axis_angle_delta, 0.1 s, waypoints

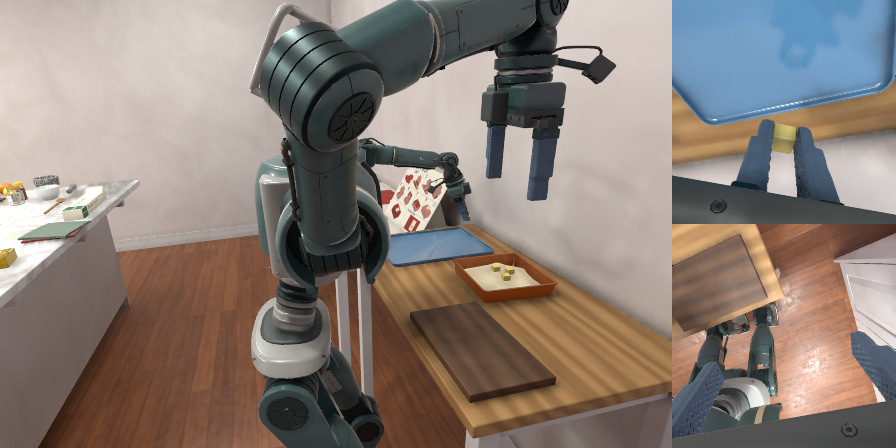R 294 -295 432, 0 0 -100, 0 -100 0, 110. L 547 513 98, 32 -12 -94, 39 92 1, 19. Base. Camera 36 -797 563, 3 94 -33, 100 -5 -5

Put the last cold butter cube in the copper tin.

right position: 0.0 0.0 -0.1
left position: -1.0 -5.9 0.5; rotation: -0.01 0.01 -1.00 13.6; gripper: 1.7
base: 0.0 0.0 0.0
